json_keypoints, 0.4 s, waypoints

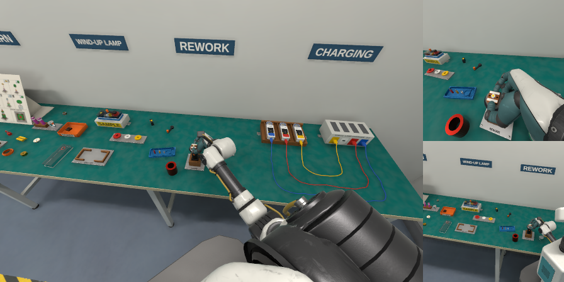R 554 -273 124, 44 54 -72, 78 -63 0, 12, tips 18 27 107, 18 64 108, 6 44 66, -10 42 59, -21 41 53. Base. Head -34 47. Camera 57 -48 758, 56 -37 -74, -55 -83 0
{"arm": {"points": [501.6, -337.9, 210.6, 541.8, -263.1, 124.4, 566.4, -282.9, 124.4], "thumb": [17.6, 27.5, 106.8], "index": [17.8, 64.3, 108.1], "middle": [6.2, 43.8, 65.9], "ring": [-10.1, 41.5, 58.5], "little": [-21.4, 40.8, 53.2]}, "base": [0.0, 0.0, 0.000], "head": [-0.587, 0.829]}

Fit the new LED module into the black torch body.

{"arm": {"points": [501.6, -337.5, 209.0, 546.2, -266.3, 122.7, 561.8, -278.9, 122.7], "thumb": [16.8, 29.9, 104.8], "index": [17.9, 59.3, 106.0], "middle": [6.2, 44.3, 64.9], "ring": [-10.1, 42.5, 57.5], "little": [-21.4, 40.8, 52.2]}, "base": [0.0, -0.2, 0.000]}
